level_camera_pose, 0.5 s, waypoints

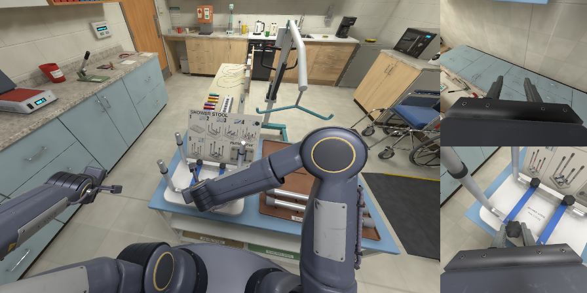R -106 577 322, -28 79 55, 88 -1 48, 30. L -456 508 304, -37 77 52, -23 47 -85, 45. Base. Camera 728, 0 71 70, 100 0 0
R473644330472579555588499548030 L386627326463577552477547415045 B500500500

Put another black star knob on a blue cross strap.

R469653329465578552583500556000
